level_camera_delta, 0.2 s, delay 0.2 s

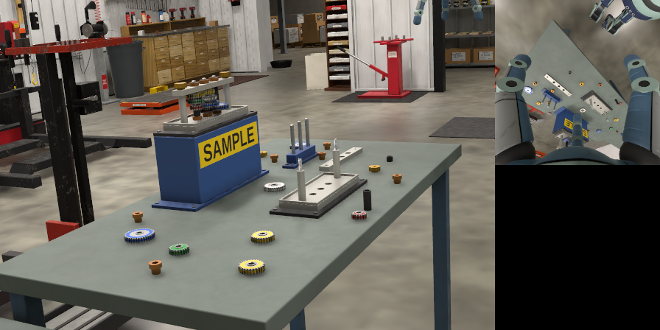R 486 83 1748, 0 100 0, -22 0 -97, 142, tips 0 -82 147, 71 41 147, -71 41 147. Base. Camera 438, -2 23 97, 100 8 0

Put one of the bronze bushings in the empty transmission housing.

R495502498500500501482t500512500i490494500m510494500
